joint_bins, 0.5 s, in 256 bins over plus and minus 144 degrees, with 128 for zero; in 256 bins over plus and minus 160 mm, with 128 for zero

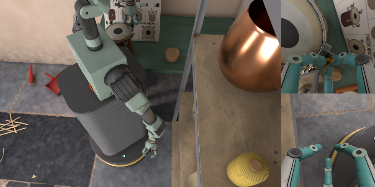R joints 17 20 -109 40 -135 47 118, 88 -315 333, -34 -25 -91, -28 95 -15, 36, tips 0 -26 146, 22 13 147, -22 13 147. L joints 112 65 -103 127 -114 110 84, 374 309 991, -1 0 -100, 51 86 -1, 10, tips 0 14 131, 12 -7 131, -10 -5 131. Torso joints 336. Base. Camera -121 -647 1839, 25 47 -85, 84 -53 -4

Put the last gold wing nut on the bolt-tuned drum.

128 128 128 127 128 128 127 64 128 128 128 128 128 128 128 128 128 132 127 123 129 130 125 75 0 128 128 128 128 128 128 128 128 128 129 128 128 128
